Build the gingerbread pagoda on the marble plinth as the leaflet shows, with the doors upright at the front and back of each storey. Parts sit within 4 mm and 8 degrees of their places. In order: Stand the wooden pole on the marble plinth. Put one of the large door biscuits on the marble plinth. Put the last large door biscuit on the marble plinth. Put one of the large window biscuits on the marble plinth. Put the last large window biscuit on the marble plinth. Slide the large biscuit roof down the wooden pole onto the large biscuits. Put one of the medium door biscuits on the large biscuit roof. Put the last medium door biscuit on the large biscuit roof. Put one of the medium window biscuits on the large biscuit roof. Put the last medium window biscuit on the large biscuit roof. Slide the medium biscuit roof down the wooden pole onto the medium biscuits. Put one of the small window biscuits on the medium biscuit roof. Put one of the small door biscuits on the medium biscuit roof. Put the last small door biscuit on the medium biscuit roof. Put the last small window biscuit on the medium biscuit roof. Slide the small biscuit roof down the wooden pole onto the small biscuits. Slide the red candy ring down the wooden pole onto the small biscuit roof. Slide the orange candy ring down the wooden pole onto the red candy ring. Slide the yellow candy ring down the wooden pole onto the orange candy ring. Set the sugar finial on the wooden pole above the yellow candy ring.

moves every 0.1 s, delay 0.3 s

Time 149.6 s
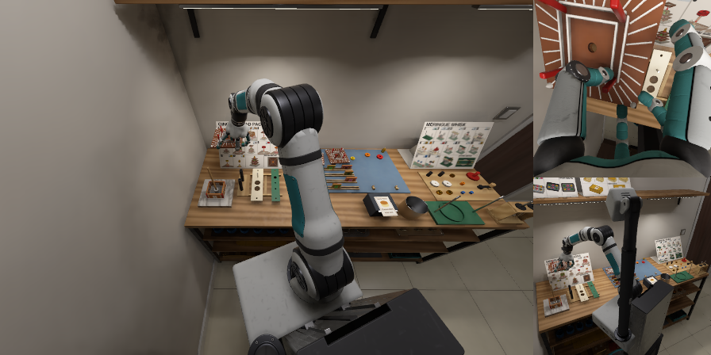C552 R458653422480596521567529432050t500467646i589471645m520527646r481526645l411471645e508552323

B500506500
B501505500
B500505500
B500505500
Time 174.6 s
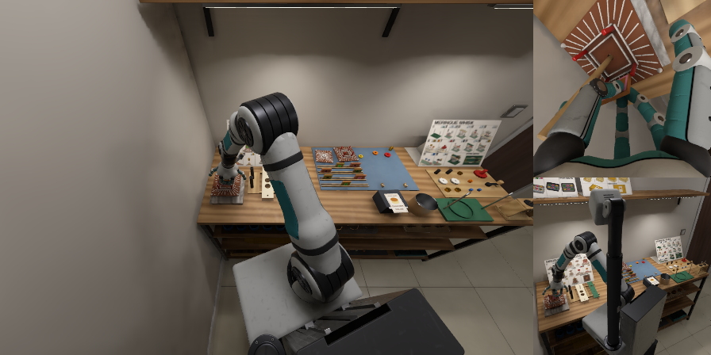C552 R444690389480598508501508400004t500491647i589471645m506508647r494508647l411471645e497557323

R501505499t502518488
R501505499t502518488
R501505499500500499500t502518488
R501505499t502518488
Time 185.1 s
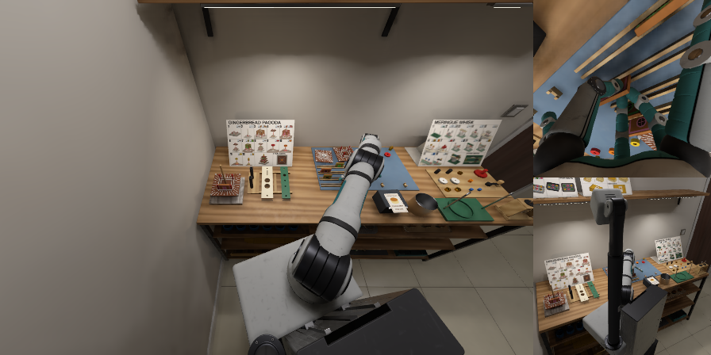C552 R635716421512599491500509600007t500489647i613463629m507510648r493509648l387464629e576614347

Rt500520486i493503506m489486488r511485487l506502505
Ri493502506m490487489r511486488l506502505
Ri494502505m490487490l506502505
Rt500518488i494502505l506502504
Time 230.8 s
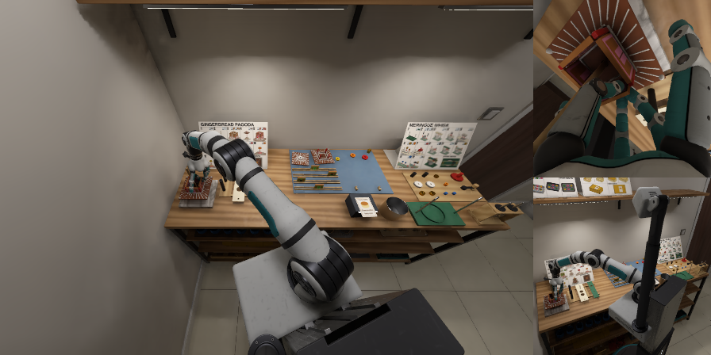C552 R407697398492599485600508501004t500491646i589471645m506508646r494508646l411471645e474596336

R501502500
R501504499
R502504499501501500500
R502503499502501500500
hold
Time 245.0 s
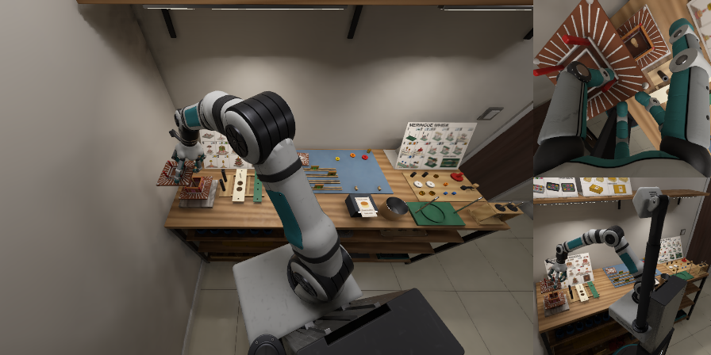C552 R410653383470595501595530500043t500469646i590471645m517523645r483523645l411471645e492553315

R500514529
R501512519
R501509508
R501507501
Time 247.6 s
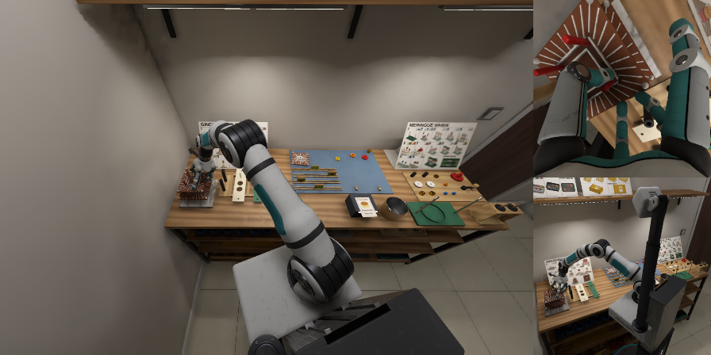C552 R410694400470595500595530499043t500469646i590471645m517523645r483523645l411471645e482578333

Rt500499500m500499500r500499500
Rm501500500r499500500
Rm501501500r499500500
Rt500501500m501501500r499501500
Rt500500499i501500499m502501500r498501500l498499499
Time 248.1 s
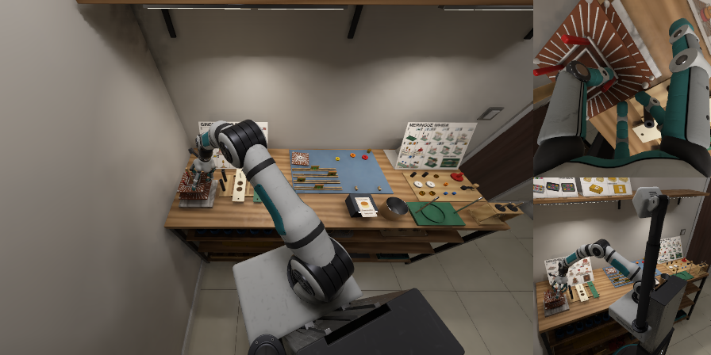C552 R410694400470595500595530499045t500466647i590471645m517523646r483524646l411471645e482578333

Rt500496499i503499499m504505500r496505500l497499499
Rt500491499i513496493m507509500r493509500l487496493
Rt500490500i516495490m507509501r493509501l484495490
Rt500494501i513496490l485495490
Rt500499500i508497493l489496492
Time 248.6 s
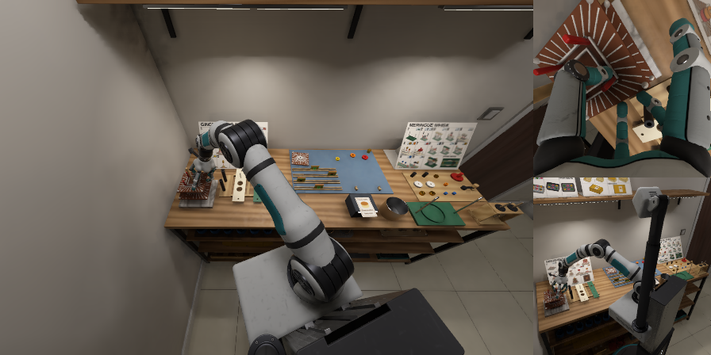C552 R410694400470595500595530499053t500464646i593470644m520527646r480527646l408470644e482578333

Rl493497494
Rm500501500l496498496
hold
hold
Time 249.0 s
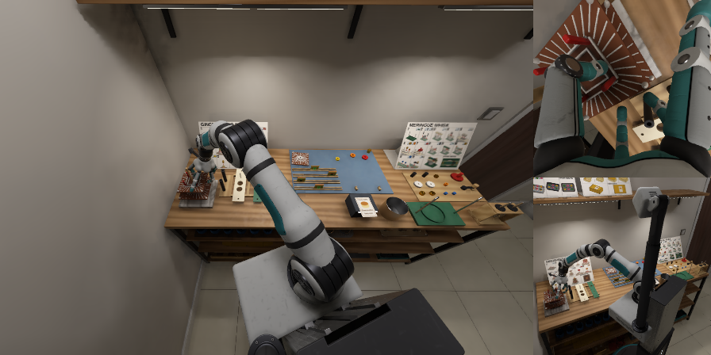C552 R410694400470595499595530499070t500456646i605466636m526534647r475534647l390464632e482578333

R501491499t500503501i508498493m498497500r503497500l496499497
R500481499t500506501m496494500r505494500
R500471499t500509500m494492500r506492500
R502466499t500510500m493491500r507491500
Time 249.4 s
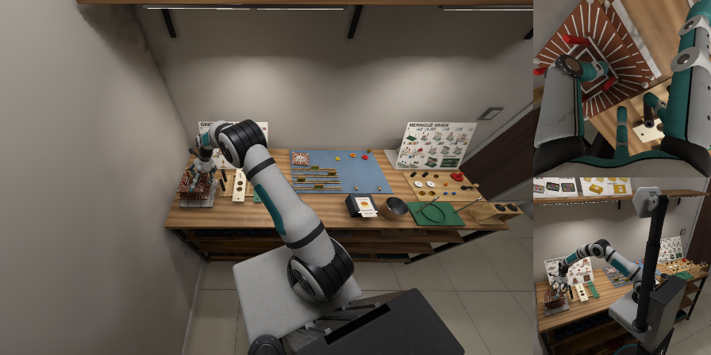C552 R410694400470595499595530499070t500457646i605466636m525535647r474535647l391464633e482578333

R510462500501498499500t500511500m493490500r507491500
R522462501503494498500t500511500m493490500r507490500
R540468504505490497500t500511500m493490500r507490500
R556476506507487496500t500506500m496495500r503495500
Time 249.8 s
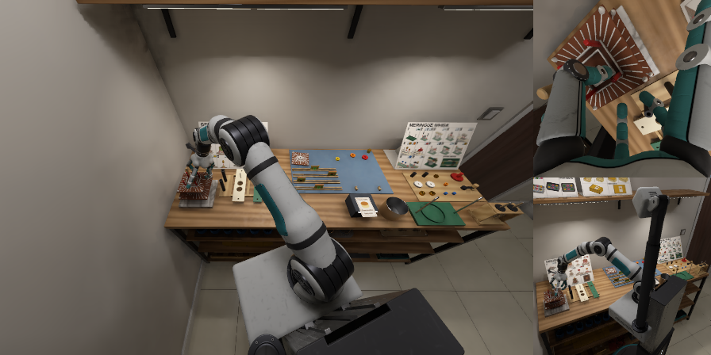C552 R410682400470595500595530500048t500468647i610464632m519526647r481526647l387463629e485571330

R564484508507485495500t500503499m498498499r501498499
R566490508507485494500t500505498i502499498m497496498r503495498l501501501
R567496508506485493500t500502500m499498500r501498500l500501500
R567499508506485493500t500502499m499498499r502498499
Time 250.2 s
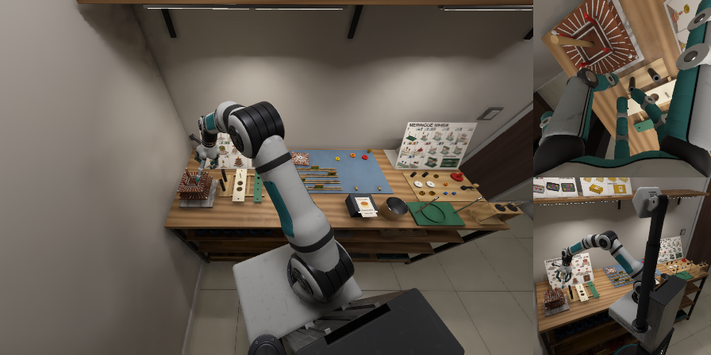C552 R428670403474596504595525517026t500479647i610464631m512517647r488517647l387463629e496559325

R567503508505485493500t500505497i499500500m497495497r503496497l504501503
R566505509505486492500t500500501i502499498m500501500r500501500l499499500
R566508509504486492500i503499497
R566510509503486492500t500497502i504499496
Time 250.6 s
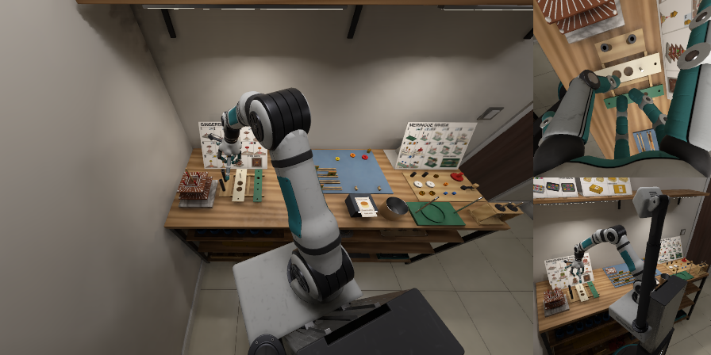C552 R456669406481598508591514540019t500482646i611464631m511514646r490514646l388464630e507553323

R566513509502486492500m501501501
R564514509501486492500
R563515509500486492500
R561515509500486492500i503499498
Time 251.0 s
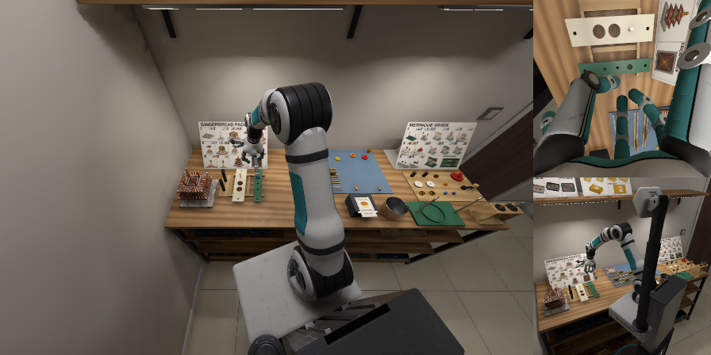C552 R484673410490599510581502559020t500482647i611464631m511515646r490515646l388464629e515551325

R559515509500487493500
R557515508499488493500
R554515508498488493500
R552515507498488494500
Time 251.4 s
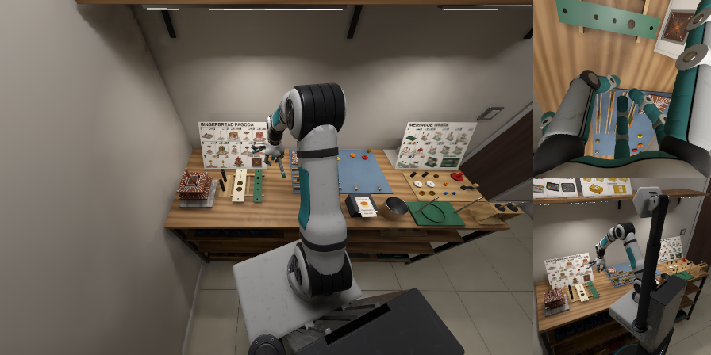C552 R507678414498600509569495573021t500481647i610464631m511515647r489515646l388464629e521553329

R551514507497489495500
R550514506497489495500
R548514507497489495500
R547513507497489495500
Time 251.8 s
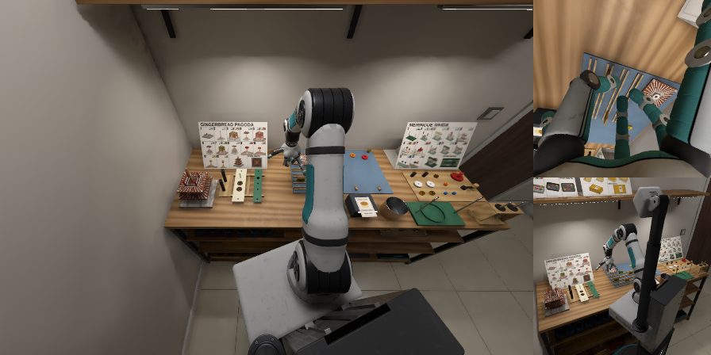C552 R533686418506600506552492585021t500481647i612463629m511515647r489515646l388464629e531560336

R546513506496489496500
R544513506496489496500
R543513506496490497500
R542512505496490497500
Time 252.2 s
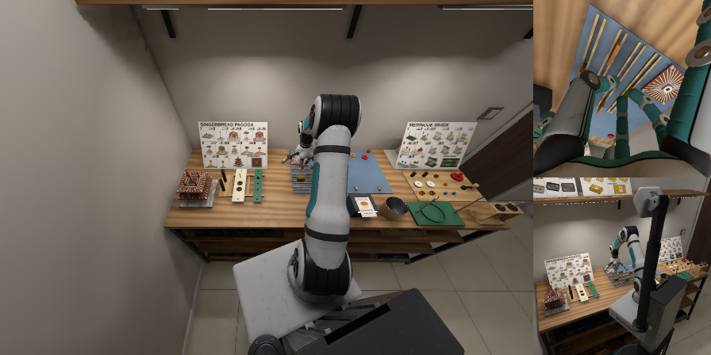C552 R554692421511599502536494593021t500481647i612463629m511515647r489515646l387464629e538567341

R541512505496490497500
R540512505495489498500
R539512505495490498500
R538511505496490498500
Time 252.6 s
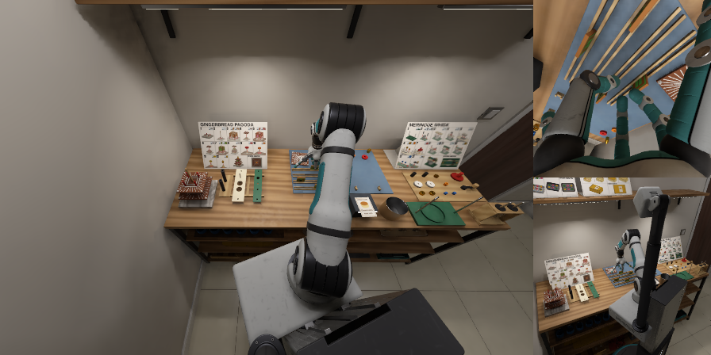C552 R572698424515599498521499598021t500481647i612463629m511515647r489515646l387464629e546575346

R535510504496490498500
R530508503496492499500
R518505502498495499500
R506501500
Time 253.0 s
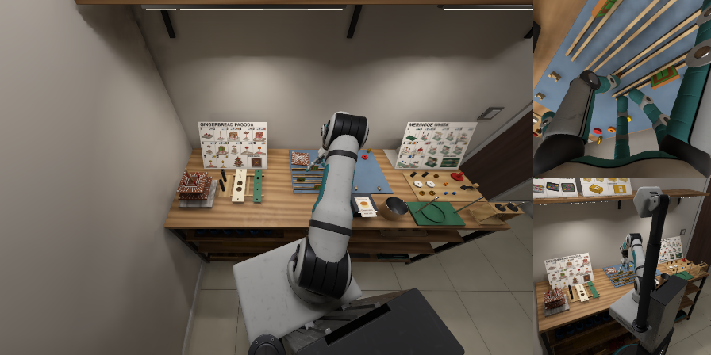C553 R589703426518598493506506600021t500481647i612463629m511515647r489515646l387464629e553586350

hold
hold
hold
hold
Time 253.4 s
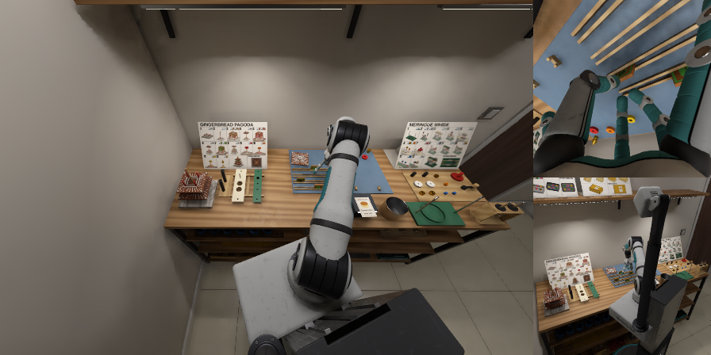C553 R595706427519598491500509600021t500481647i612463629m511515647r489515646l387464629e555590351

hold
R498498498
hold
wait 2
R499511499500501500500
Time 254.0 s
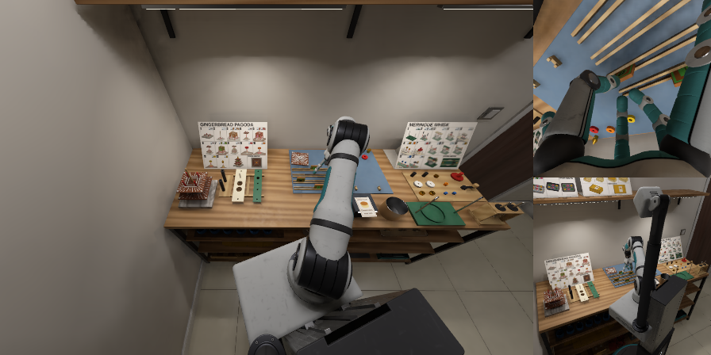C553 R595706427519598491500509600021t500481647i612463629m511515647r489515646l387464629e555589351

R499522499
R499525499
R500520499
R500511499
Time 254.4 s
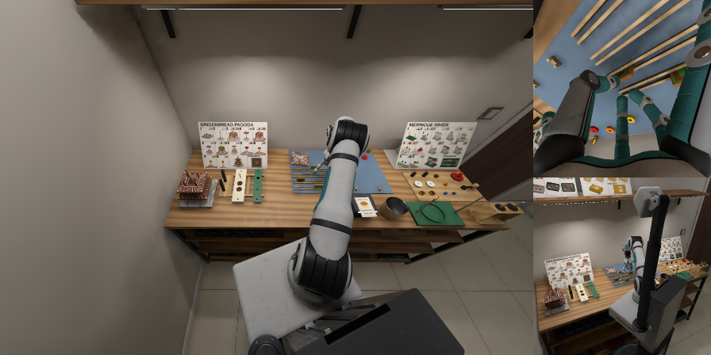C552 R595709427519598491500509600021t500481647i612463629m511515647r489515646l387464629e555593352

hold
hold
hold
Rt500503500m498497500r501498500
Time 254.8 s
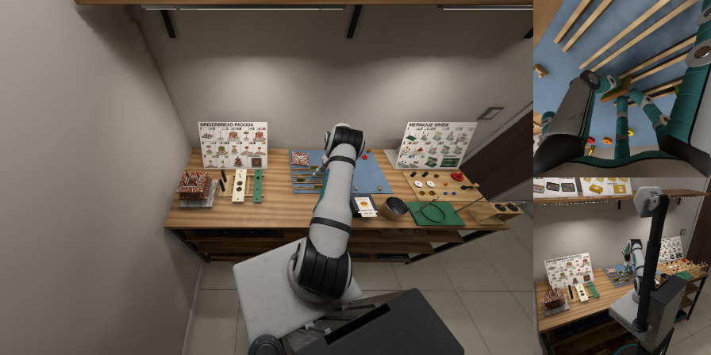C553 R595716427519598491501509600021t500481647i612463629m511515647r489515646l387464629e556596353

Rt500505500m497496500r502496500
Rt500505500m497496500
Rt500505500m497496500r503496500
Rt500505500m497496500r503496500
Rt500505500m497496500r503496500
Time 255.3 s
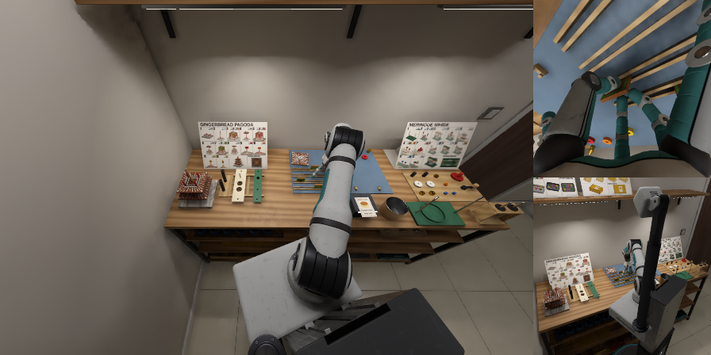C553 R595716427519598491501509600015t500485647i612463629m509512647r490513646l387464629e556596353

Rt500502500r503496500
Rt500504498m497496498r502497498
Rt500511493i496501503m493491493r506492494l504501503
Rt500518488i494502505m490487489r510488490l506502505
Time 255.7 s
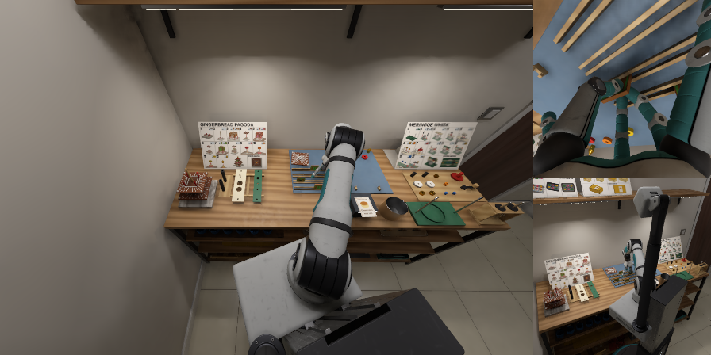C553 R595716427519598491501509600007t500489648i612463629m507510648r493510647l387464629e556596353

Rt500520487i494502505m489486488r511486489l506502505
Ri494502505m489485489l506502505
Ri494502505l506502505
Ri494502504l506502504
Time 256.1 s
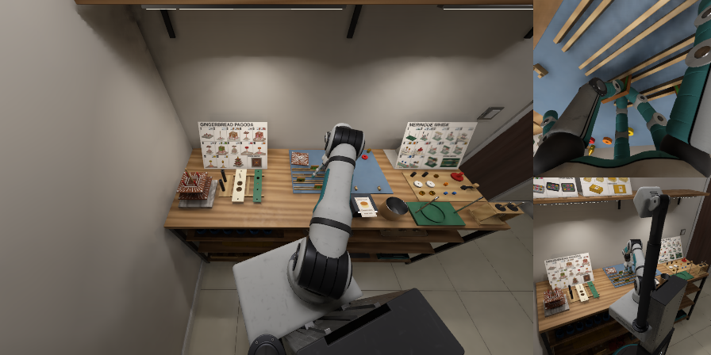C553 R595716427519598491501509600004t500491646i608465632m506508647r494508646l392465632e556596353

Ri494502504l506502504
R499494499i494502504l506502504
R499486499i493502504r510486489l507502504
R496474498500499500500i493502504l507502504
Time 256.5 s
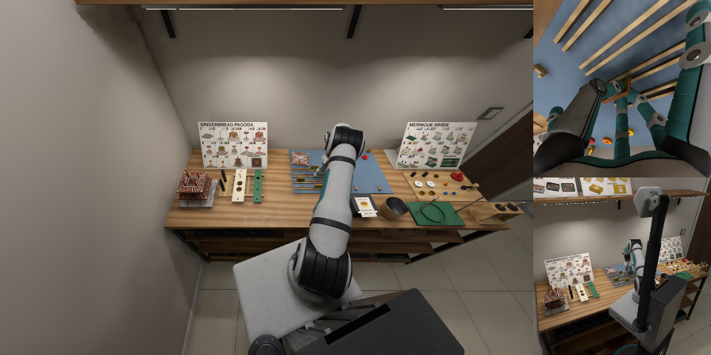C553 R595716427519598491501509600004t500491646i601467638m506508647r494508646l399467638e556596353

R491463496500497500500i493502504m490485488l507502504
R478458494501494500500
R461458490501491499500
R447464487500489499500
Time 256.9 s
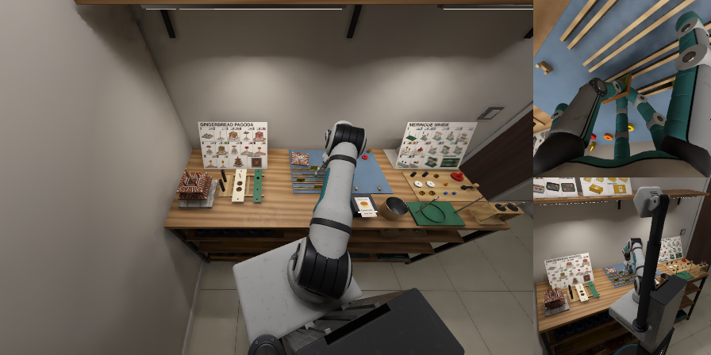C553 R594709427519598491499509600004t500491646i594469643m506508647r494508646l406469643e554589351

R441471485500488500500
R439478484500487500500
R438481483499487500500
R437483483499487500500
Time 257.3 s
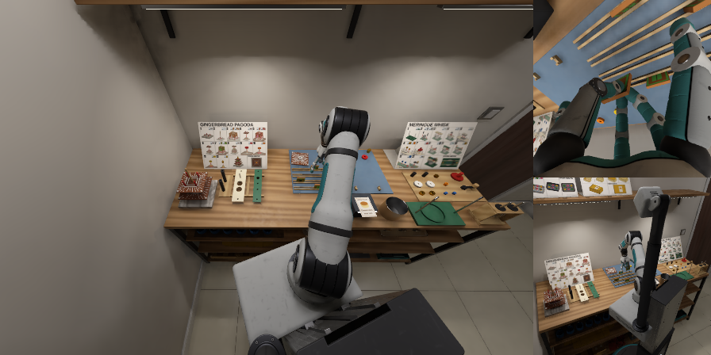C552 R576693423522598495486508599004t500491646i590470645m506508647r494508646l410471645e543570343

R437484482500487500500
R437485481500487500500
R438485481500486500500
R438486481500486501500
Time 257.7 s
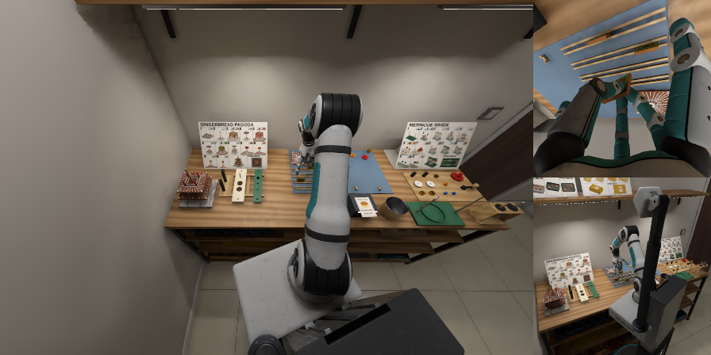C552 R553686417523597499469508595004t500491646i590470645m506508647r494508646l410471645e534562338

R438486480500485501500
R438486479500485500500
R439487479500485500500
R439488478499485500500
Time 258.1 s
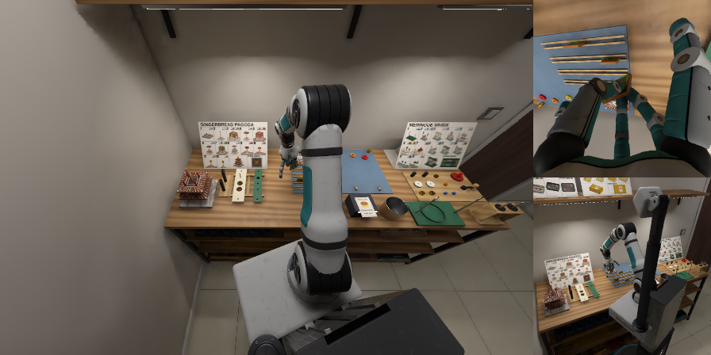C552 R523679409523597505448508585004t500491646i590470645m506508647r494508646l410471645e520552327

R439488478499485501500
R439489478500484501500
R440490477500484501500
R440491477500484500500
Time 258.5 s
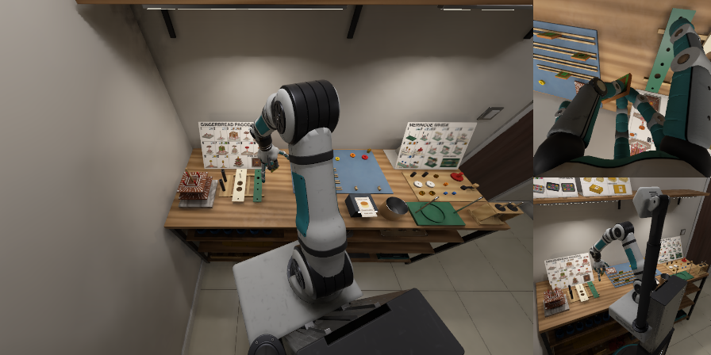C552 R497674400522597510430508571004t500491646i590470645m506508647r494508646l410471645e510548319

R440492477500485500500
R440493476500485501500
R440493476500485501500
R440493475500485501500
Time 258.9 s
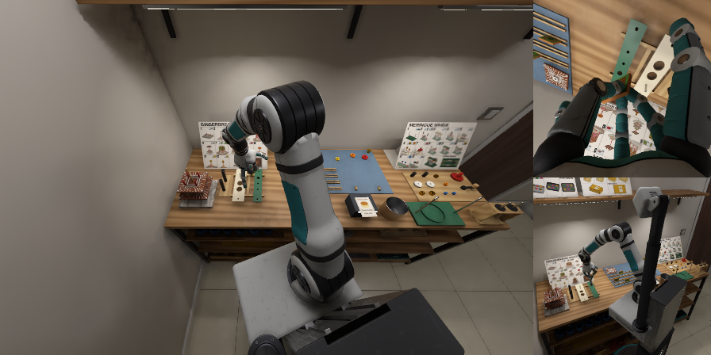C552 R470670391519597515416508553004t500491646i590470645m506508647r494508646l410471645e502547313

R440495475500485501500
R441496476500485501500
R441496478500486500500
R443497481500488500500
